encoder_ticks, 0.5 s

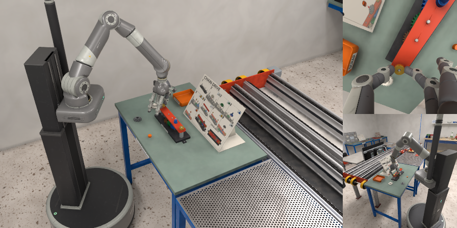R joints -62 42 -39 111 27 48 107, 496 257 100, 0 0 -100, -51 -86 0, 22, tips 0 -25 175, 30 100 175, 0 20 178, -30 97 176. Torso joints 799. Base. Camera 704 -1501 1352, -7 80 -60, 100 9 0
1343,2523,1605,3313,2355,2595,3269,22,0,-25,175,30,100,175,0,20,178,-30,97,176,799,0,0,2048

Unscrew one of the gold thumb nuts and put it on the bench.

1493,2465,1795,3314,2177,2527,2699,7,0,-12,170,30,96,176,0,1,169,-30,95,177,799,0,0,2048
